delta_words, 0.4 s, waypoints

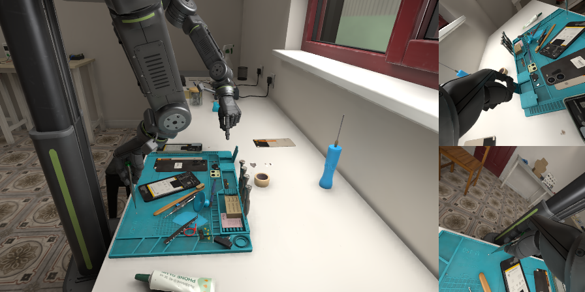R -193 326 467, -4 100 -1, -97 -4 26, 2, tips 12 32 104, 20 46 106, 5 47 106, -8 34 52, -18 34 47. L 26 338 781, -6 100 -1, -38 -1 92, 0, tips 28 -65 79, 24 -89 104, 5 -33 54, -8 -32 49, -18 -31 46. Base. Camera 1180, 1 45 89, 100 -2 0

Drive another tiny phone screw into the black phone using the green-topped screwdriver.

R down 2 near 1 cw 1 close 2t501505499i499498499m500497499r500500500l500500500 L right 0 tipaway 0t500500500i500497498m500500500r500500500l500500500 B500500500
